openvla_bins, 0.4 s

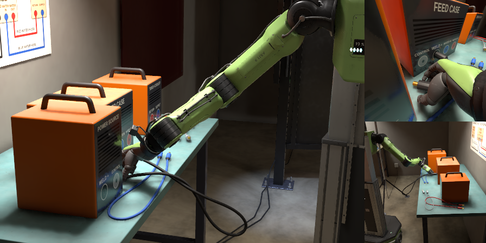R -188 164 1531, -52 85 6, -30 -24 92, 40, tips 15 19 125, 24 74 125, 6 74 125, -10 40 66. Base. Camera 588, 1 -96 -27

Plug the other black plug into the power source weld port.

128 126 134 149 117 113 108 128 128 128 128 128 128 128 128 128 128 128 128 128 128 128
